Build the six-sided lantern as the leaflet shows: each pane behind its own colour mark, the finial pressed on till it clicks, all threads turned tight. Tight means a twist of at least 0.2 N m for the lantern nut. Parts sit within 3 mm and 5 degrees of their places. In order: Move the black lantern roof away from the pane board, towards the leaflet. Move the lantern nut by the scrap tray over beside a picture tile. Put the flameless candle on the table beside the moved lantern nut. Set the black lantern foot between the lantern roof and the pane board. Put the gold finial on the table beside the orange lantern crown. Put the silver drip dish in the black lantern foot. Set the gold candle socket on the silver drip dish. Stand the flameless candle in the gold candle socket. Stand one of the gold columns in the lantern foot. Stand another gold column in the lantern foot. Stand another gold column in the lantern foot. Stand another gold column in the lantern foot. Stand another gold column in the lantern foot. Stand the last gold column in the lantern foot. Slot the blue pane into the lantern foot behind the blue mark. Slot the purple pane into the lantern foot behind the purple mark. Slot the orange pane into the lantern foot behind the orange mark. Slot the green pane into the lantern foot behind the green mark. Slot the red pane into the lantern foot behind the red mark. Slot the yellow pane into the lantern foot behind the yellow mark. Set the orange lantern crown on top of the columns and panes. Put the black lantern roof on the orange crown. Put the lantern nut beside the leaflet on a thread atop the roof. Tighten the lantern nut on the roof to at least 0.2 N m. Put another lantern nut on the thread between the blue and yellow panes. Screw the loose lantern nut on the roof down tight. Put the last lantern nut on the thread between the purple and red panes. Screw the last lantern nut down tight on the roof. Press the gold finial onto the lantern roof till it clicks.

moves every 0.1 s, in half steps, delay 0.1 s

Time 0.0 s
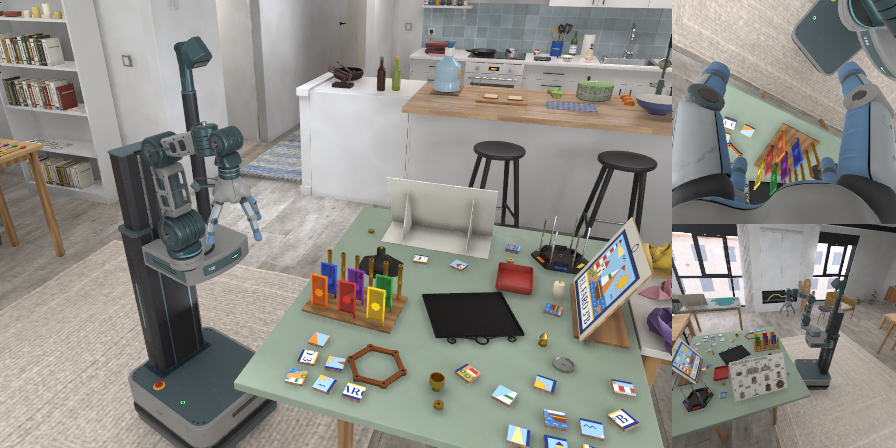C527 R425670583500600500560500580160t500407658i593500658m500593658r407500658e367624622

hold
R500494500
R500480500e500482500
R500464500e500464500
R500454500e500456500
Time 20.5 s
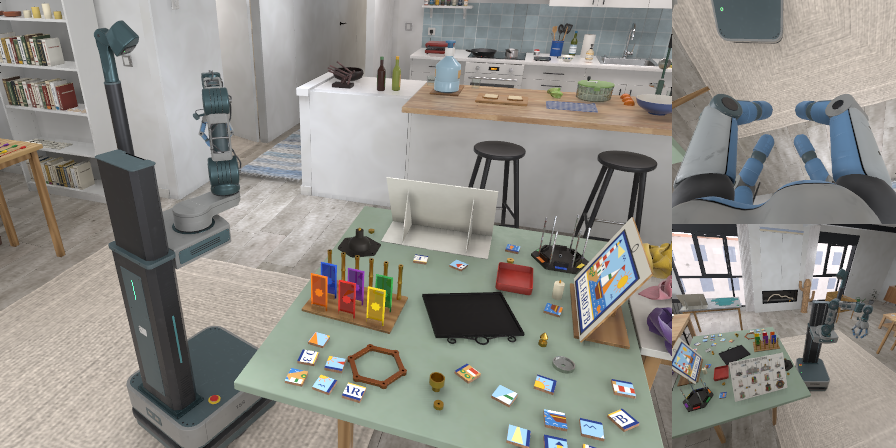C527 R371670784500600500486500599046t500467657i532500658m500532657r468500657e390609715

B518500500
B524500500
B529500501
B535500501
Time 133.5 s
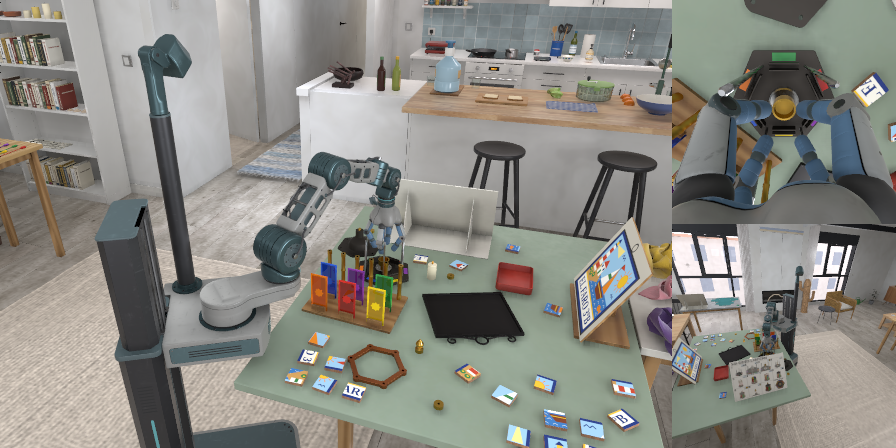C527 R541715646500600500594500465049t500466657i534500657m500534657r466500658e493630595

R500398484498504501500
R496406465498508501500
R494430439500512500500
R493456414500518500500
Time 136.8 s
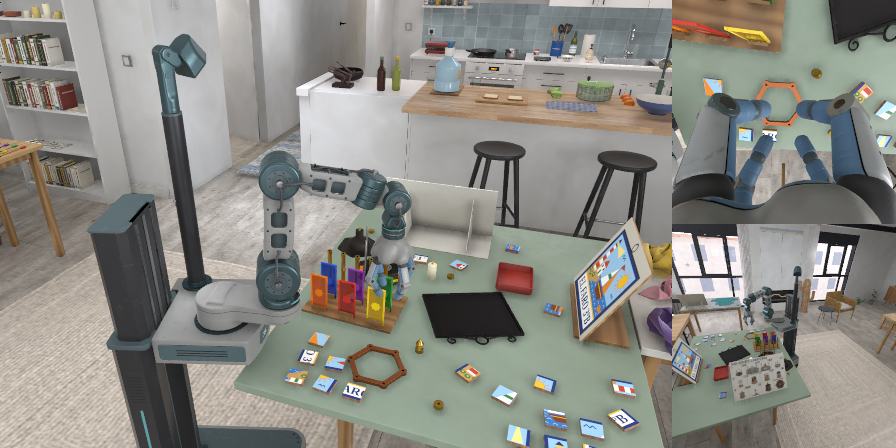C527 R534693532500600500543500410050t500465657i534500657m500534657r466500658e464609526

B495500431
R498500499 B494500427
B494500424
B494500422
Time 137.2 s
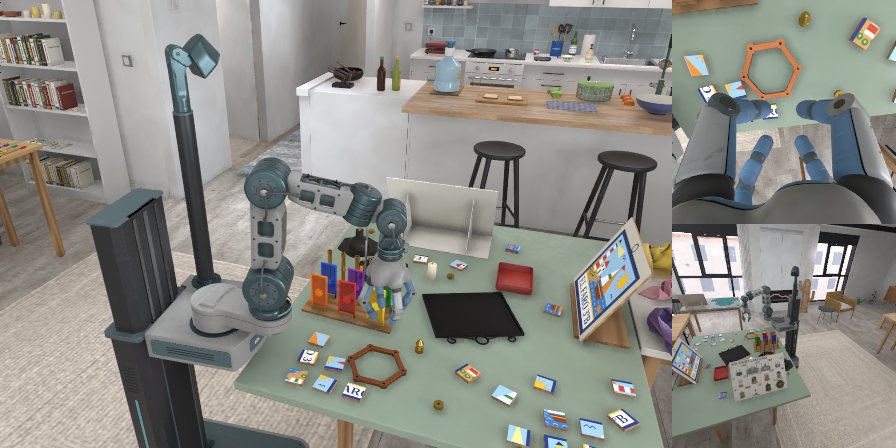C527 R528693504500600500523500403050t500465657i534500657m500534657r466500658e458609514

B494500419
B494501417
B494501416
B494501416
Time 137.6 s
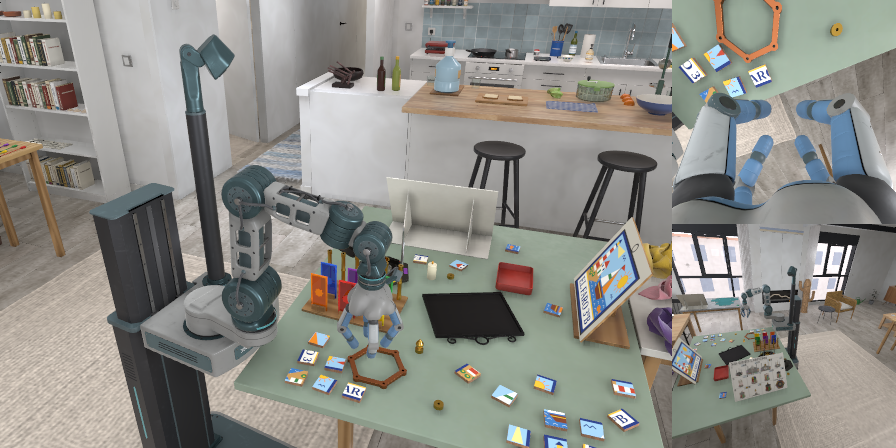C527 R513693476500600500498500400050t500465657i534500657m500534657r466500658e448609502

B494501416
B493501417
B493501418
B494501419
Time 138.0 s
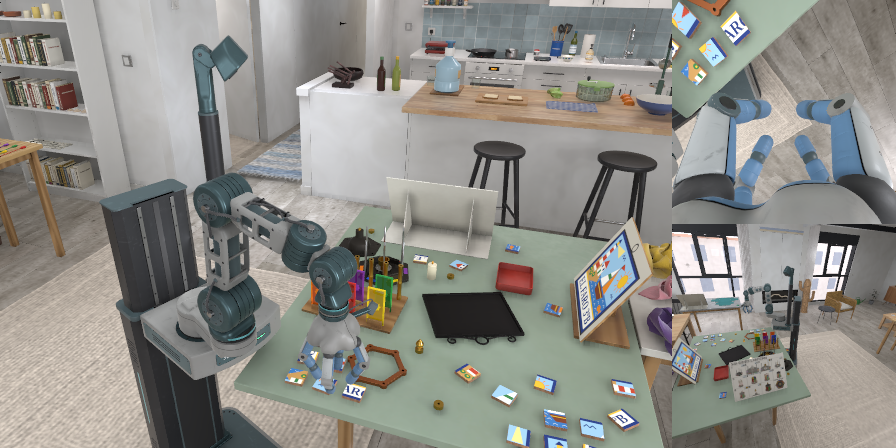C527 R491693451500600500473500404050t500465657i534500657m500534657r466500658e434609493

B494501420
B494501423
B495501427
B495501430
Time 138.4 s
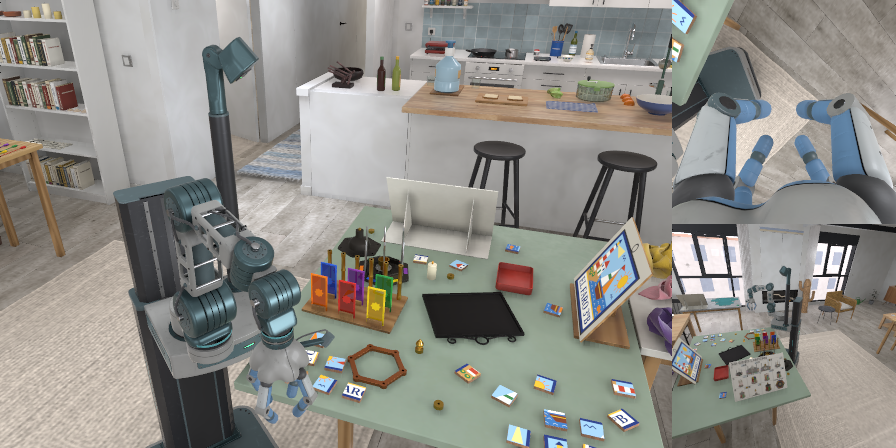C527 R468693435500600500453500412050t500465657i534500657m500534657r466500658e424609489

B495501434
B496501438
B496500443
B496500447
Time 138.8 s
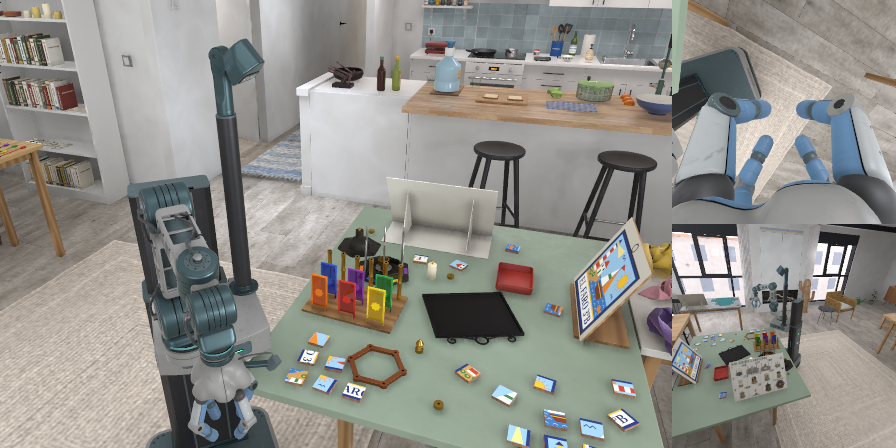C527 R441693424500600500434500425050t500465657i534500657m500534657r466500658e408609486

B496500452
B497500458
B498500464
R503500501 B498500470
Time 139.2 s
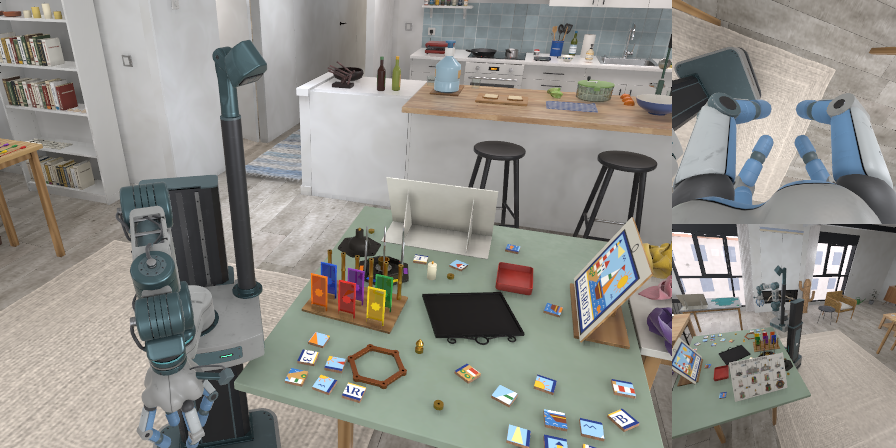C527 R423693420500600500424500435050t500465657i534500657m500534657r466500658e400609486

B498500476
B499500482
B499500488
R502500499
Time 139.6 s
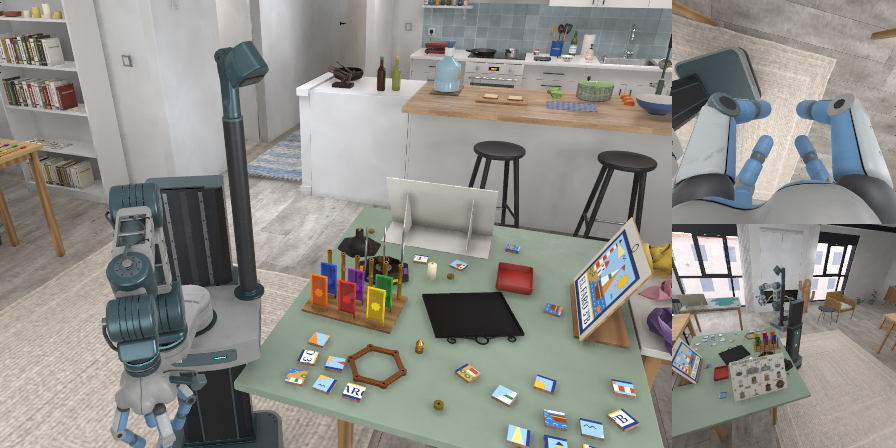C527 R414693419500600500420500440050t500465657i534500657m500534657r466500658e396609487

B497500499
B490500501
B481500501
B472500502
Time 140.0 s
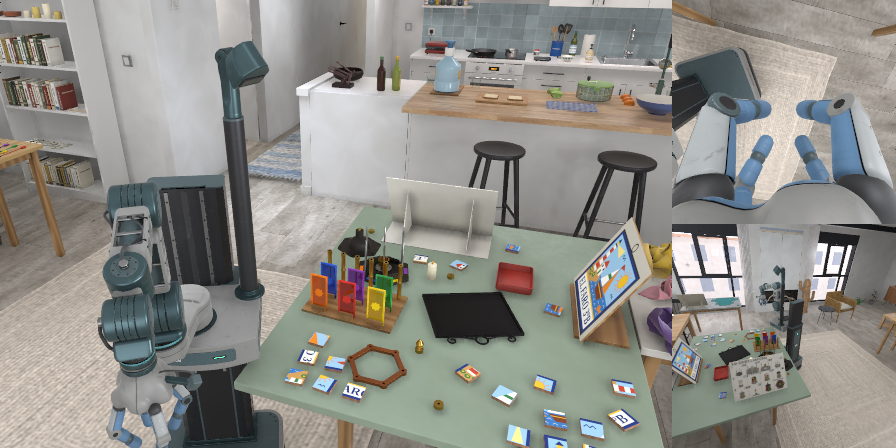C527 R413693422500600500420500441050t500465657i534500657m500534657r466500658e396609491

B464500503
B457500503
B450500503
B444500503
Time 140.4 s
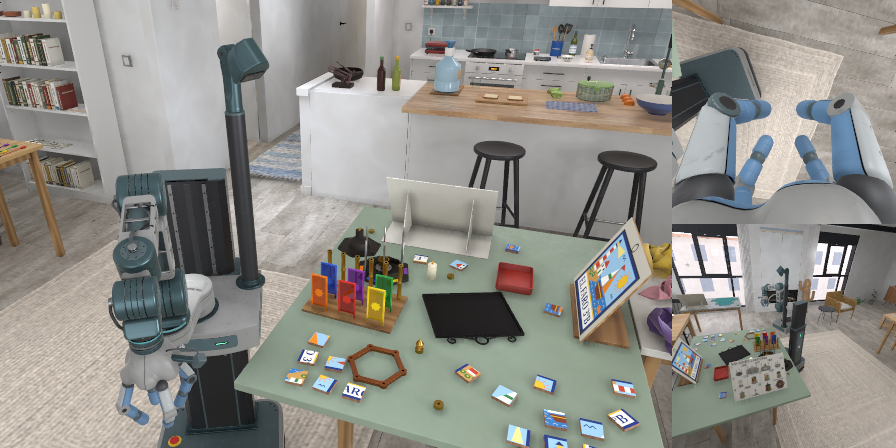C527 R412693439500600500420500440050t500465657i534500657m500534657r466500658e394609510

B439500503
B436500503
B433500502
B431500502
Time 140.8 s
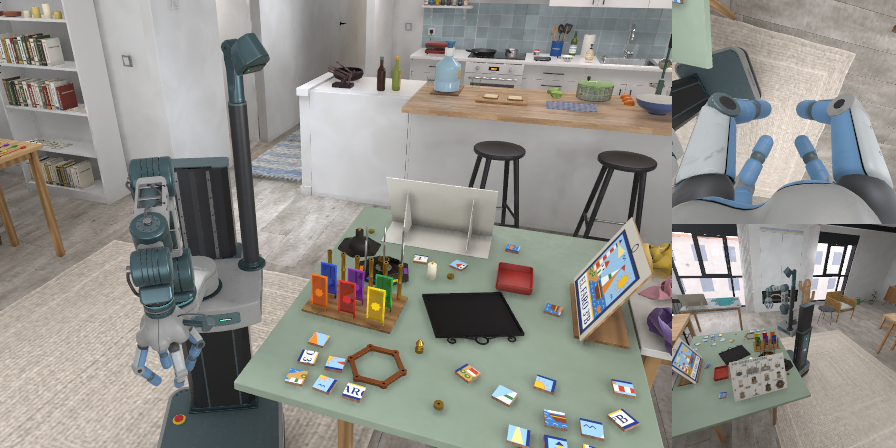C527 R410693466500600500420500440050t500465657i534500657m500534657r466500658e392609538

B431500502
B432500503
B434500502
B437500502
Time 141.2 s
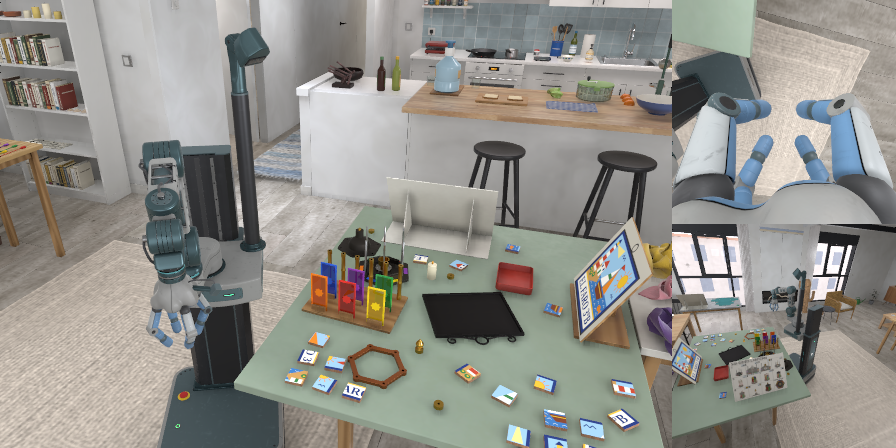C527 R407693497500600500421500439050t500465657i534500657m500534657r466500658e389609568

B441500502
B446500502
B452500502
B459500501
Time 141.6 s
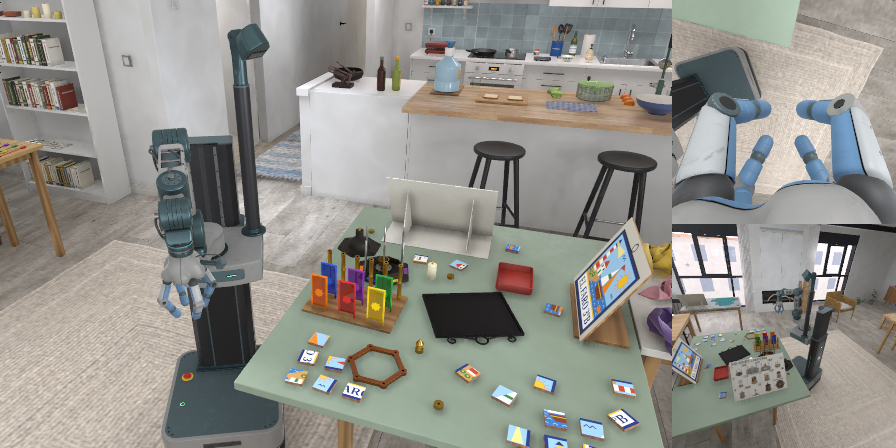C527 R405692522500600500421500439050t500465657i534500657m500534657r466500658e386609592

B467500501
B475500501
B483500500
B492500500
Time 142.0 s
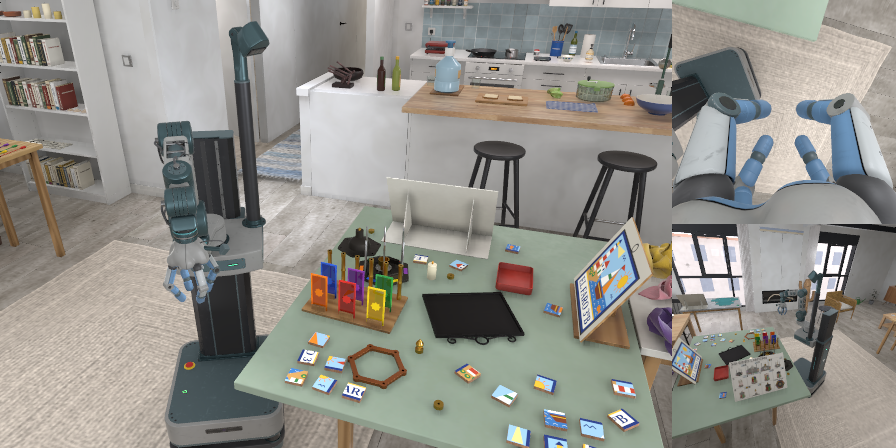C527 R404692536500600500421500438050t500465657i534500657m500534657r466500658e385609604

hold
hold
hold
hold
